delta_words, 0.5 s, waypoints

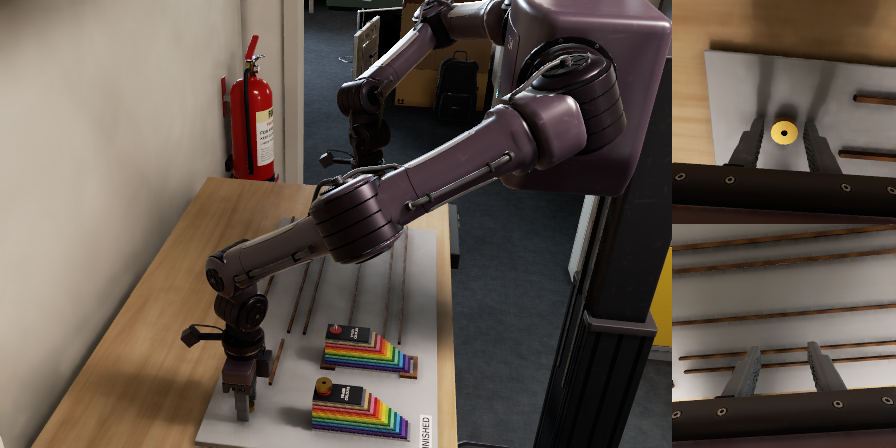R 81 739 1270, 0 100 0, 12 0 99, 48. L -130 864 861, 0 100 -1, 12 1 99, 41. Base. Camera 1632, 1 50 86, 100 -3 0

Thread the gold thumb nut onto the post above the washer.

R right 0 L down 2 away 1 tipaway 0 close 23 B500500500
